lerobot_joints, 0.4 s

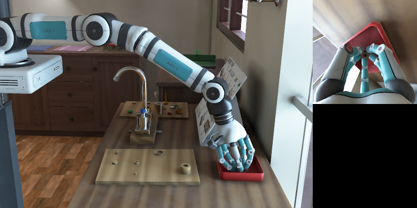R joints 14 79 41 1 40 -105, 850 -190 829, 34 -7 -94, 0 100 -8, 21, tips 0 -18 147, 18 -6 147, 11 15 147, -11 15 147, -18 -6 147. Torso joints 736. Base. Camera 678 -1242 1352, -8 95 -30, 100 8 0
{"j1.pos": 13.7, "j2.pos": 78.7, "j3.pos": 41.2, "j4.pos": 0.8, "j5.pos": 39.9, "j6.pos": -105.2, "grip.pos": 13, "thumb_x.pos": 0.0, "thumb_y.pos": -17.5, "thumb_z.pos": 146.6, "index_x.pos": 18.2, "index_y.pos": -5.7, "index_z.pos": 147.2, "middle_x.pos": 11.1, "middle_y.pos": 15.4, "middle_z.pos": 147.5, "ring_x.pos": -11.0, "ring_y.pos": 15.2, "ring_z.pos": 147.2, "little_x.pos": -17.7, "little_y.pos": -5.6, "little_z.pos": 146.9, "t1.pos": 736.5, "forward.pos": 0.0, "left.pos": 0.0, "turn_left.pos": 0.0}

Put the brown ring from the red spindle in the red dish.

{"j1.pos": 13.6, "j2.pos": 74.8, "j3.pos": 43.8, "j4.pos": -0.1, "j5.pos": 41.6, "j6.pos": -101.9, "grip.pos": 22, "thumb_x.pos": 0.0, "thumb_y.pos": -25.8, "thumb_z.pos": 146.0, "index_x.pos": 24.7, "index_y.pos": -7.8, "index_z.pos": 146.6, "middle_x.pos": 15.5, "middle_y.pos": 20.8, "middle_z.pos": 146.2, "ring_x.pos": -15.2, "ring_y.pos": 21.6, "ring_z.pos": 146.6, "little_x.pos": -25.0, "little_y.pos": -8.5, "little_z.pos": 146.2, "t1.pos": 736.6, "forward.pos": 0.2, "left.pos": 0.0, "turn_left.pos": 0.0}
